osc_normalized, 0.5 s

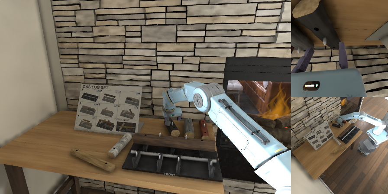R 680 -441 85, 26 -31 -91, 76 65 0, 72. Base. Camera 189 520 615, 52 -78 -33, -84 -55 -2

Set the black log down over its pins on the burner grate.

[0.052, -0.089, -0.219, -0.001, 0.000, 0.043, -0.99, 0.000, 0.000, 0.000]
